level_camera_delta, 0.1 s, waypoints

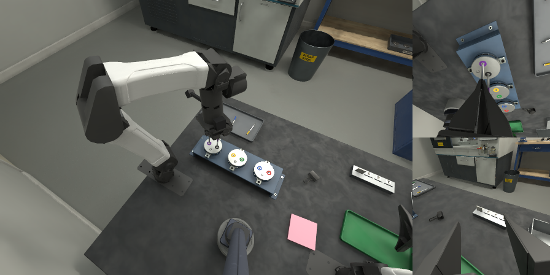R 542 506 125, -5 27 96, 99 -14 9, 75. L 11 517 363, 10 97 -24, 91 1 42, 4. Camera 633, 0 83 56, 100 0 0

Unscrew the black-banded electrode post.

R500500500 L500500501500476500496
